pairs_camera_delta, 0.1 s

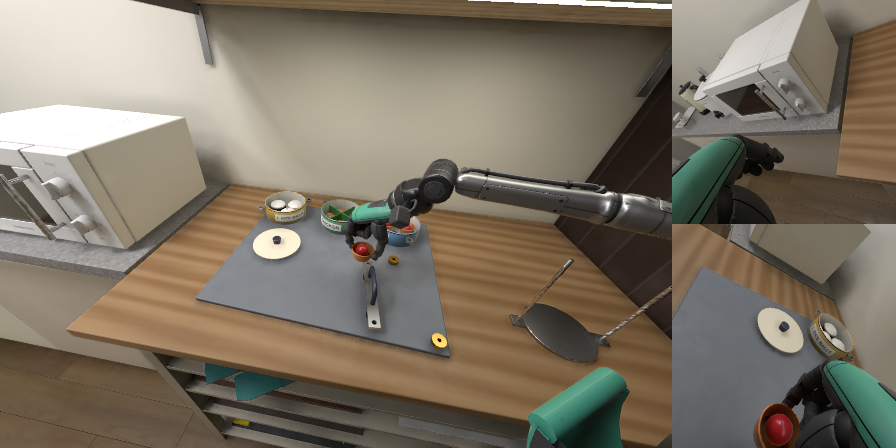R 59 56 524, -5 81 59, -82 -37 44, 27, tips 15 16 124, 15 74 125, 7 44 67, -10 41 59, -22 41 53. L -445 31 168, -6 81 59, 52 53 -67, 96, tips 15 12 123, 21 -106 124, 4 -106 125, -13 -107 122, -28 -104 102. Base. Camera 462, 5 -81 -59

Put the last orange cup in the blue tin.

R: position x=+43 y=-29 z=+47 rotation rx=+0.3 ry=-4.8 rz=-3.5 grip=-15 thumb thumb_x=+0 thumb_y=+6 thumb_z=-1 index index_x=+1 index_y=-6 index_z=-1 middle middle_x=+0 middle_y=+0 middle_z=+0 ring ring_x=+0 ring_y=+0 ring_z=+0 little little_x=+0 little_y=+0 little_z=+0 | L: position x=+0 y=+1 z=+1 rotation rx=-0.1 ry=+0.1 rz=+0.0 | base forward=+0 left=+0 turn_left=+0.0
